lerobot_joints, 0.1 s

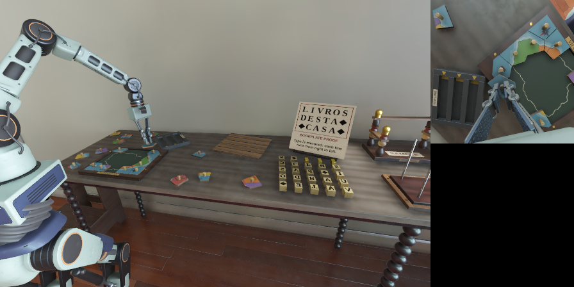R joints 7 45 -36 96 27 49 80, 452 -305 83, -6 -7 -100, -72 69 0, 11. Torso joints 337. Base. Camera -556 -602 488, 91 -5 -42, -9 -99 -7
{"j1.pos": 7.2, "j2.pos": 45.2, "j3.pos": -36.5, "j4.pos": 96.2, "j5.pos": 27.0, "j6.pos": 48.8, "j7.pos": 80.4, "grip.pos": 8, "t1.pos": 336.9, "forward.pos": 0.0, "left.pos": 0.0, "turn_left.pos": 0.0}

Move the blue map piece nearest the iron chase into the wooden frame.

{"j1.pos": 3.9, "j2.pos": 45.1, "j3.pos": -37.0, "j4.pos": 99.4, "j5.pos": 28.4, "j6.pos": 47.1, "j7.pos": 85.6, "grip.pos": 5, "t1.pos": 336.8, "forward.pos": -0.1, "left.pos": 0.2, "turn_left.pos": 0.0}
